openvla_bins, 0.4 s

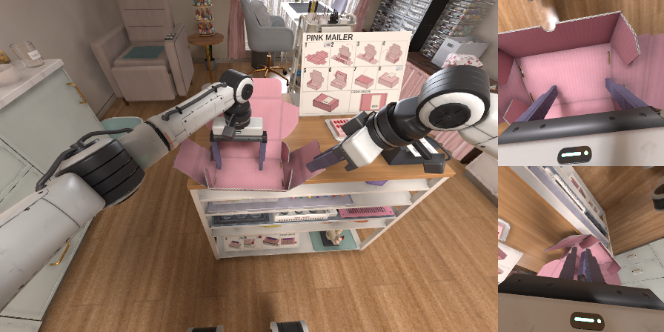R 162 -7 477, -34 29 89, -73 52 -45, 21. L -28 -3 633, 0 67 75, -100 -3 2, 120. Base. Head -3 48. Camera 1183, 0 -67 -74

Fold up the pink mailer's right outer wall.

111 105 157 96 90 50 180 128 128 128 128 128 128 240 128 128 128 128 128
